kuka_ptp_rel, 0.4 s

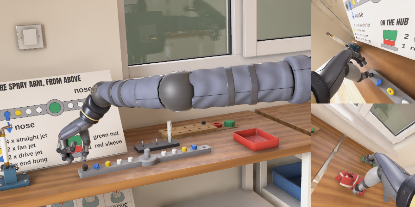R joints 87 40 -62 108 -118 98 -122, 559 -155 1052, 0 0 -100, 100 0 0, 96, tips 15 -12 123, 21 106 124, 4 106 125, -13 107 122, -28 104 102. L joints 73 83 -83 57 63 -57 57, 434 803 857, -1 0 -100, -30 -95 0, 23, tips 16 -27 125, 24 -65 125, 6 -65 125, -10 -40 66, -21 -39 60. Torso joints 615. Base. Camera -806 761 1314, 96 -16 -24, -18 -98 -6

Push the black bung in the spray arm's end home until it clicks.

L: PTP_REL {A1 0.04, A2 0.04, A3 0.04, A4 0.06, A5 -0.02, A6 -0.08, A7 -0.02}
L: GRIP(22.0)
